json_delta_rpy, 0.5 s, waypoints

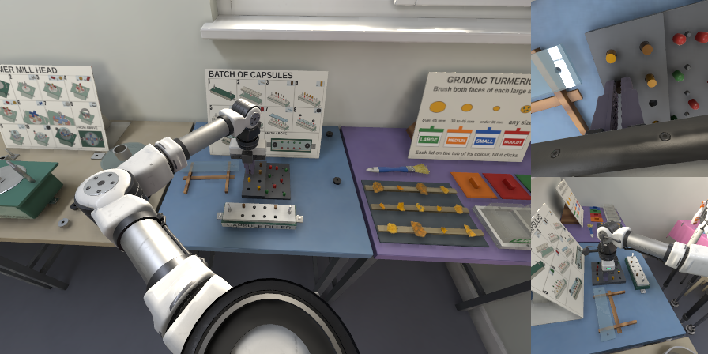R 761 81 33, 0 0 -100, -1 -100 0, 6. Base. Camera 247 4 597, 65 3 -76, 5 -100 0

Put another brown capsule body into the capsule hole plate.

{"arm": {"position": {"x": -2.9, "y": -1.1, "z": 32.0}, "rotation": {"roll": -0.3, "pitch": 0.1, "yaw": 0.6}, "grip": 0.05}}
